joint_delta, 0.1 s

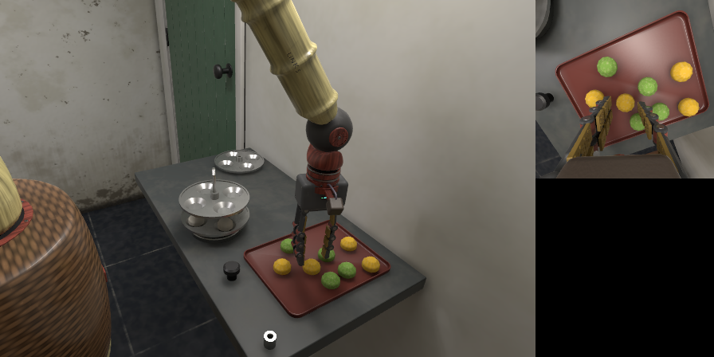R joints 25 30 34 83 0 33 -85, 564 -253 822, -1 0 -100, 87 -49 -1, 48. Torso joints 244. Base. Camera 87 -620 1323, 59 64 -49, 75 -66 4

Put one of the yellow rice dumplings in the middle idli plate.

R501509502495501496523500 B500500500
